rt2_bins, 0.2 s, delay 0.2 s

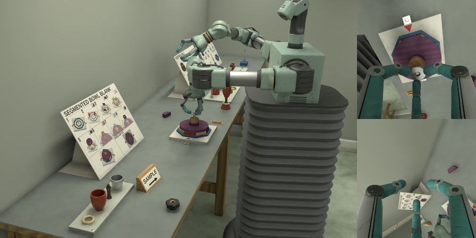R 524 -349 340, 81 11 -57, -57 40 -72, 52, tips 0 -34 146, 29 17 146, -30 17 146. L 445 -92 111, 0 0 -100, 100 0 0, 27, tips 0 24 132, 17 -9 132, -18 -10 133. Base. Camera 426 1655 778, 5 -93 -37, -100 -6 1

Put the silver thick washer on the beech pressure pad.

0 128 128 128 128 128 128 161 128 128 128 128 128 128 128 128 128 128 128 121 128 128 128 234 128 128 128 128 128 128 128 128 128 128 128 128
